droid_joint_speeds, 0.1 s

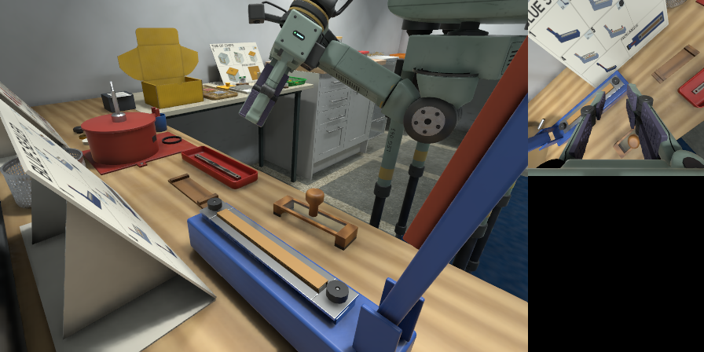R joints 78 111 -56 117 -84 90 86, 692 -99 1042, 55 -12 -83, -56 -78 -26, 34. Torso joints 553. Base. Camera 979 268 1161, -57 -69 -46, -77 64 0

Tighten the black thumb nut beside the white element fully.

done
